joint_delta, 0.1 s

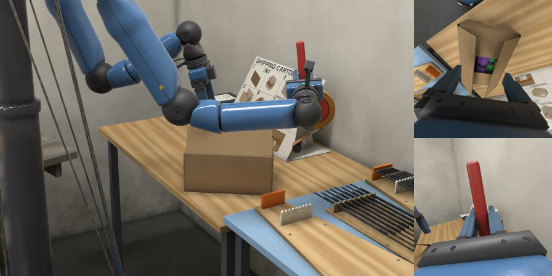R joints 39 24 73 101 -92 90, 596 -349 370, 57 80 18, 80 -59 12, 26. L joints -45 17 108 -2 -110 5, 427 -120 249, 20 -16 -97, 62 78 0, 94. Torso joints 746. Base. Camera -531 -1729 821, 48 81 -34, 86 -51 0

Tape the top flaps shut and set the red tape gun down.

R473483498571551524474 L499501500499500501500 B500500500
